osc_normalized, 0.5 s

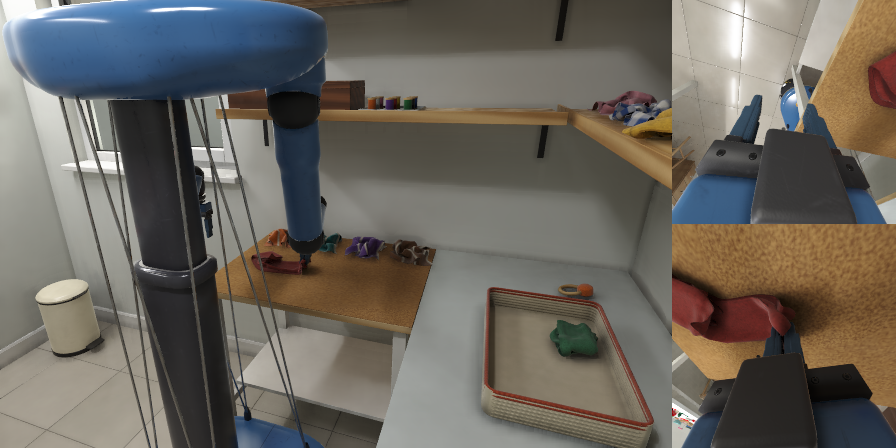R 473 -38 823, -2 22 -97, 7 -97 -23, 8. L 416 360 907, 0 0 -100, 10 -99 0, 60. Base. Camera -753 -609 1460, 88 32 -35, 34 -94 -2

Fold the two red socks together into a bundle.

[-0.006, 0.149, 0.209, -0.092, -0.012, -0.145, 0.85, 0.000, 0.000, 0.000, 0.000, 0.000, 0.000, -0.28, 0.000, 0.000, 0.000]
